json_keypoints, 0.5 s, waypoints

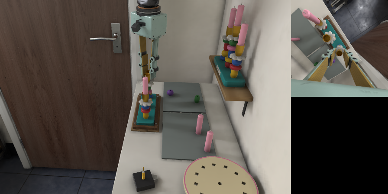R 651 626 159, 0 0 -100, -73 68 0, 36. Base. Camera 711 -254 599, -7 84 -54, 100 8 -1
{"arm": {"points": [650.4, 626.7, 278.7, 671.3, 607.2, 158.8, 630.1, 645.4, 158.6]}, "base": [0.0, 0.0, 0.000]}

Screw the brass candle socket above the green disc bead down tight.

{"arm": {"points": [650.6, 625.5, 278.7, 679.0, 627.5, 158.8, 622.8, 623.6, 158.7]}}
